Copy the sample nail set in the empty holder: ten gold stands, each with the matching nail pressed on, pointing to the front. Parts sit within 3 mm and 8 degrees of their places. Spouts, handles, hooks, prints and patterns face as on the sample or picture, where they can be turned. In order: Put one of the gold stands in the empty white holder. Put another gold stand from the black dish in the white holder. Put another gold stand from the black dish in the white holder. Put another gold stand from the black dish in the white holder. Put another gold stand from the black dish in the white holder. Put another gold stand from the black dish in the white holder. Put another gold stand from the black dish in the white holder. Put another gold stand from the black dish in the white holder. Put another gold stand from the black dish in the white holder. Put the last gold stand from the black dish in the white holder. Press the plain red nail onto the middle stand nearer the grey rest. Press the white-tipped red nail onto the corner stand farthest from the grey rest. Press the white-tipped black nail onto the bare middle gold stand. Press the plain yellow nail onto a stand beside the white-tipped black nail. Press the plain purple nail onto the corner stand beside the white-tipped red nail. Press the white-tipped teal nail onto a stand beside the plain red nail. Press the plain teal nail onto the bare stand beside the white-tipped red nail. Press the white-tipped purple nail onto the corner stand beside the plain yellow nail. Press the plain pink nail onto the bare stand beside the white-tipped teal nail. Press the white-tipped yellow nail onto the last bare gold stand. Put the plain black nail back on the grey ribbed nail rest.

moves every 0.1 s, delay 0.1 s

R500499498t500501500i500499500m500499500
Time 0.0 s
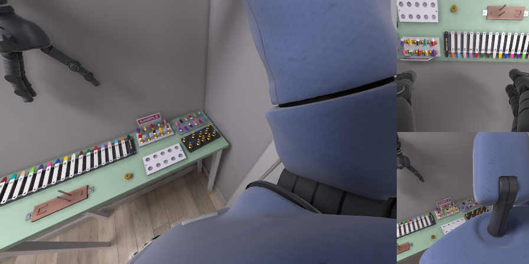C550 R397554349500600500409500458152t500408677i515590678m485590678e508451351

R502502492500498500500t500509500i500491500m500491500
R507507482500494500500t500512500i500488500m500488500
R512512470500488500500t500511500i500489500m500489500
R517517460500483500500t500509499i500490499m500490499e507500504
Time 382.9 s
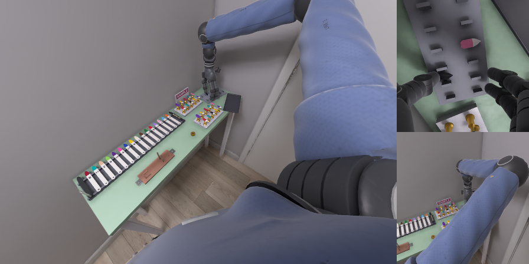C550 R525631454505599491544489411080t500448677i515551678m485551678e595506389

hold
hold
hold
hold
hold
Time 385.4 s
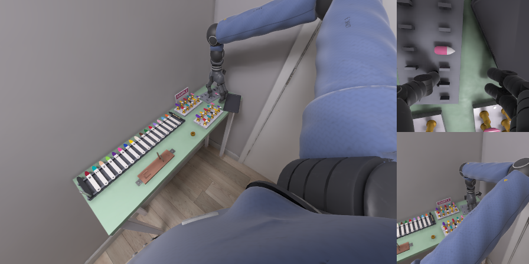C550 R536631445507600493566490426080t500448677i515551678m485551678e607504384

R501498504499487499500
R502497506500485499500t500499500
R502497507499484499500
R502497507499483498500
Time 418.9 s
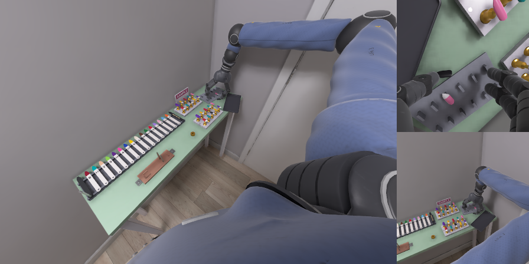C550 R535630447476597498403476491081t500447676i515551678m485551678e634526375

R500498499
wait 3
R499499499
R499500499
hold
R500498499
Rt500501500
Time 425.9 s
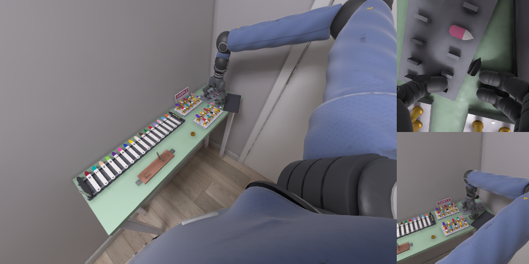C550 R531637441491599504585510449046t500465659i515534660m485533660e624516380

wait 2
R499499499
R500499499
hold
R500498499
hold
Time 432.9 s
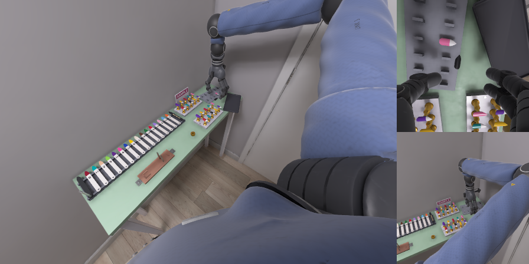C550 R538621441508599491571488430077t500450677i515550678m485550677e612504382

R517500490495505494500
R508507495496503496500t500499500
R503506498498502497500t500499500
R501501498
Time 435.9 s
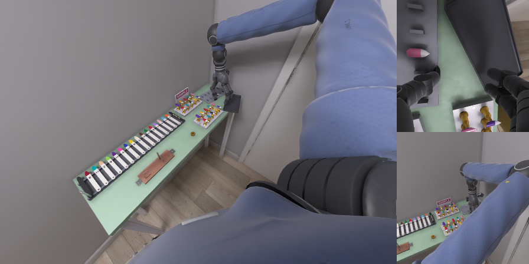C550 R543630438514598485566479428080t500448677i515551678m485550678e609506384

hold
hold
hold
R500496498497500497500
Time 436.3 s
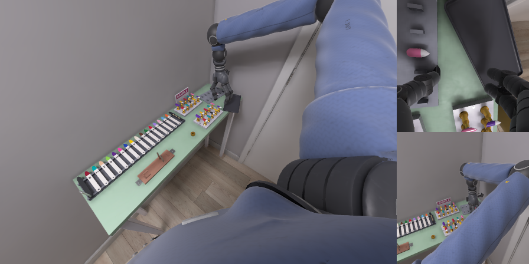C550 R543630438514598485566479428080t500448677i515551678m485550678e609506384

R501495498495500495500e473493508
R501496498495500495500e472489507
R502496497496500496500e478491505
R503496496497500497500e485497504
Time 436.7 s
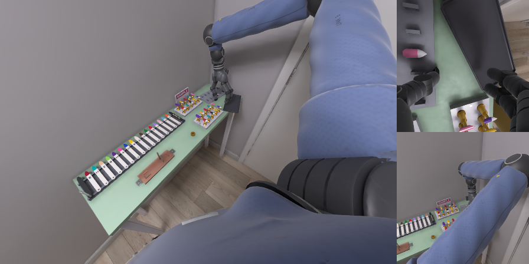C550 R545629438520595478564470429080t500448677i515551678m485550678e599502386

R503497496498500498500e491501503
R502499496
R502500496
R501500496500501500500
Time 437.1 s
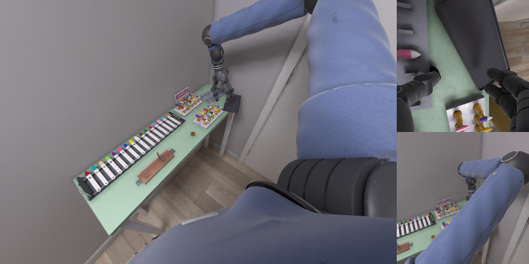C550 R546629436522595476564467430080t500448677i515551678m485550678e598501387

R500500496500502500500
R500500495500505500500
R499500493500508500500
R499500492500511500500
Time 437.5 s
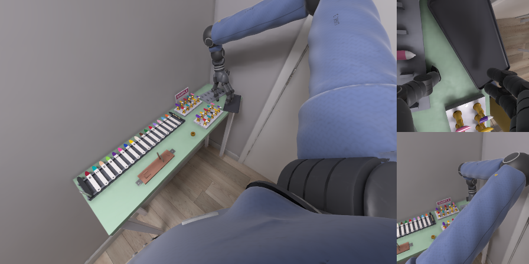C550 R546629435520595474558468425080t500448677i515551678m485550678e600502386

R498499491500513500500
R498498491500513500500
R497498492500511500500
R499498496500504500500
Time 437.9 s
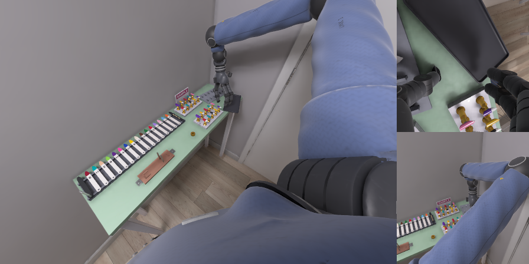C550 R545629431515595471543468416080t500448677i515551678m485550678e605505386

R501498500500497500500
R504499505503491502500
R509500509506487504500e512497494
R513501511508485505500
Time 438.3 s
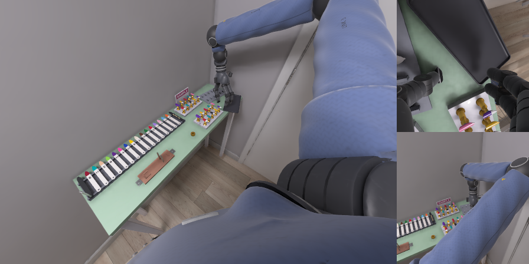C550 R547630434515596477554472420080t500448677i515551678m485550678e608503384

R514502511508485505500e526508491
R514503510507491505500
R512503509505497505500
R505500505503499503500
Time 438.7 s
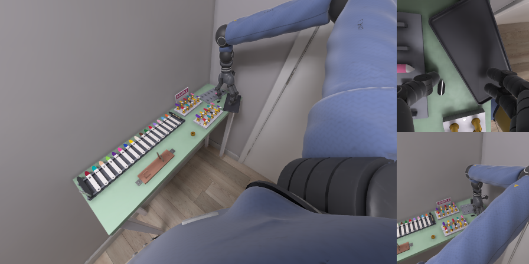C550 R553632440510599489567485427080t500448677i515551678m485550678e618506380

hold
hold
hold
hold
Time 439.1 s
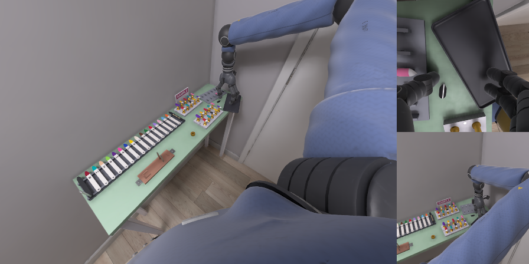C550 R553631440509599489567486427080t500448677i515551678m485550678e620506379

hold
R501498499
hold
R500499499
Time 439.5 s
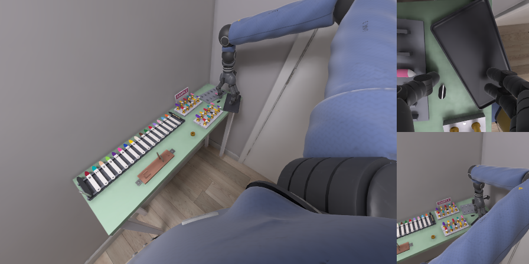C550 R553631440509599489567486427080t500448677i515551678m485550678e620506379

hold
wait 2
R498498499
R497498500501501500500
R497498501
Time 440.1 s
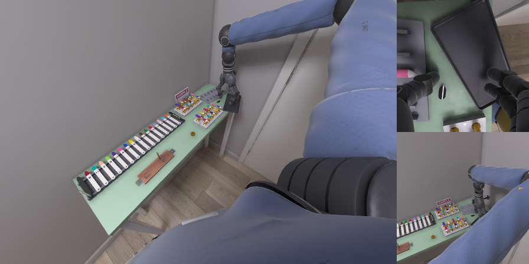C550 R553632440509599489567486427080t500448677i515551678m485550678e619506379

hold
R498498500
R498498500
R498498500
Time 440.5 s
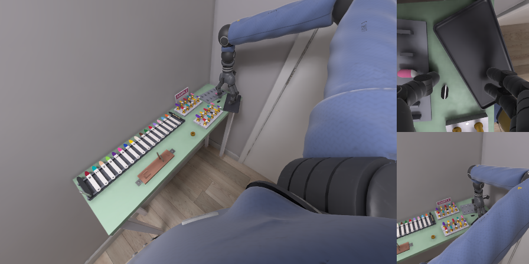C550 R552632441509599490566486426080t500448677i515551678m485550678e619506380

R498498501
R498498501
R497498501
R497498501
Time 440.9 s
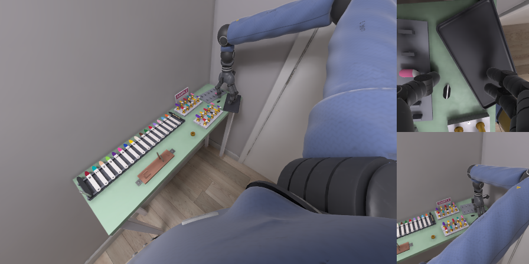C550 R551632442509599490566486426079t500449677i515551678m485550678e618506380

R497498501t500499500
R497499501
R497499501
R497498501t500498500
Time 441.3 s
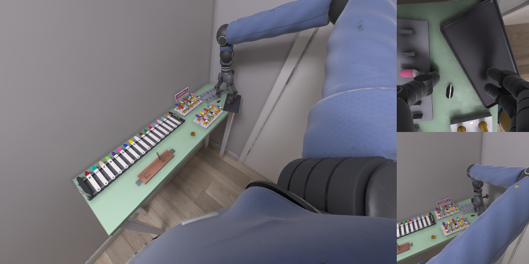C550 R550632443509599490566486426078t500449677i515551678m485550678e616506381

R497498501
R497499501t500497500
R498499501
R498498501
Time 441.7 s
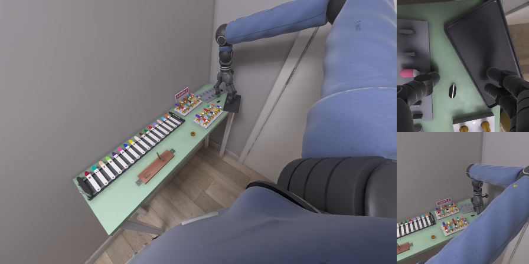C550 R549632444509599490566486426079t500449676i515551678m485550678e615506382

R498498501t500497500
R498499500
hold
R500498497
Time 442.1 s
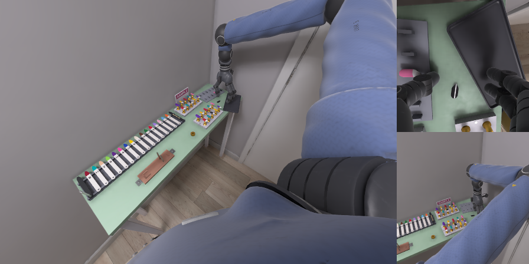C550 R549632444509599490566486426080t500448676i515551678m485550678e615506382

R501496496
R500490493
R499485490501500501500t500501500
R495484490503500503500
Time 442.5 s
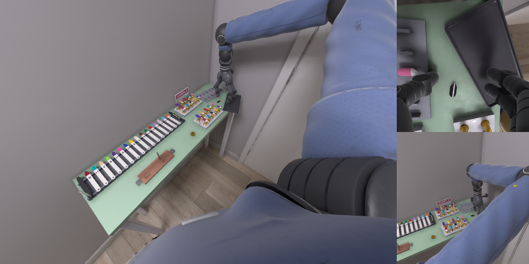C550 R549628442509599491566487426081t500446676i515551678m485550678e618505380

R493485492504500504500
R494490495503500503500t500501500
R497496498
hold
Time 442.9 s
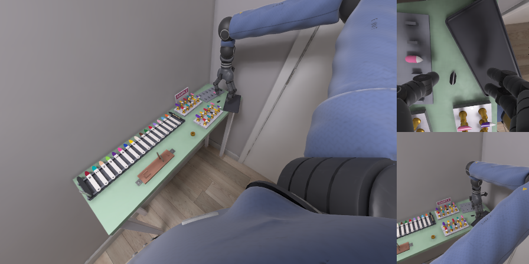C550 R547625440505600495567493426081t500447676i515551678m485550678e622505378

hold
R495499498501502500500t500504500i500496500m500496499
R490501498502505501500t500511491i500488488m500488487
R488505498503509502500t500512488m500488487
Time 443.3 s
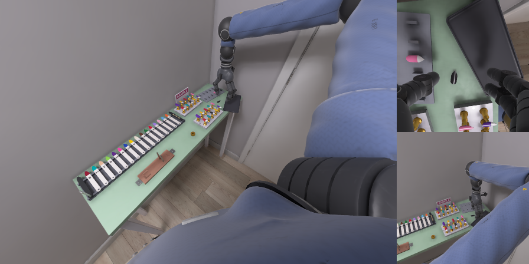C550 R544625440504600496564494423071t500452675i515546676m485545675e622506378

R489509499503511503500t500512485i500487484m500488485e502509502
R491512498503509502500t500511489i500489491m500489492e502508502
R494511498502506501500i500489494m500489495e502509502
R497506498501503501500i500491498m500490498e502507501
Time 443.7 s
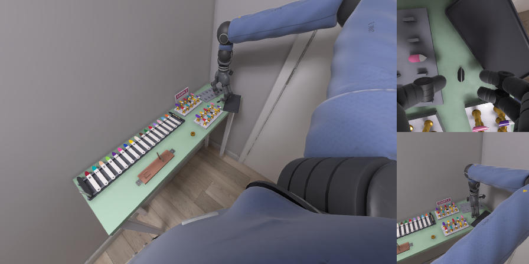C550 R541630440501600499554499416043t500466660i515532661m485531661e622509379

Rt500503499i500487499m500487499
Rt500503500m500490500
Rt500505500i500495500m500495500
Rt500512500i500497500m500497500
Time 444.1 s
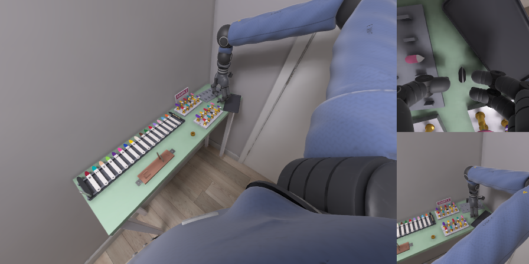C550 R541631440500600500553500415026t500470658i515519660m485519660e623509378

Rt500502499m500499499
Rt500504498i500494498m500494498
Rt500503500i500499500m500499500
hold
